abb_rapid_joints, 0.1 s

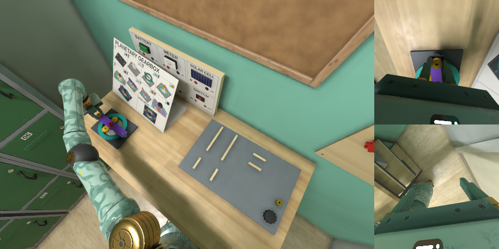R joints 108 66 -71 96 -145 146 152, 505 -404 187, 0 0 -100, 0 -100 0, 110. L joints 125 114 -83 38 107 -123 -114, 48 824 59, 0 0 -100, 98 20 0, 24. Torso joints 209. Camera 275 229 776, 18 41 -89, 88 -46 -4
T_ROB_R: MoveAbsJ [108.2,65.8,-71.3,95.5,-144.9,146.3,152.0], vmax, fine, tool0;
T_ROB_R: g_MoveTo 110.0;
T_ROB_L: MoveAbsJ [125.2,113.6,-83.0,38.0,106.8,-123.2,-113.7], vmax, fine, tool0;
T_ROB_L: g_MoveTo 24.1;
Set_torso [209.1];

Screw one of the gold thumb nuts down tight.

T_ROB_R: MoveAbsJ [108.2,65.7,-71.4,95.5,-144.9,146.3,152.0], vmax, fine, tool0;
T_ROB_L: MoveAbsJ [127.3,113.5,-83.1,37.5,105.5,-124.4,-142.2], vmax, fine, tool0;
T_ROB_L: g_MoveTo 7.1;
